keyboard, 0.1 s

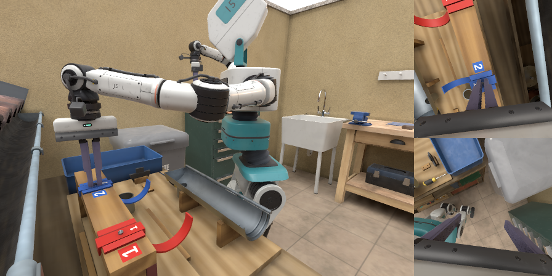R -73 16 1283, 0 100 0, -9 0 100, 128. L -292 238 488, 1 100 0, -86 0 -51, 8. Base. Camera 438, 0 24 97, 100 -1 0

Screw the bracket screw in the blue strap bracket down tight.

L> e13 x1
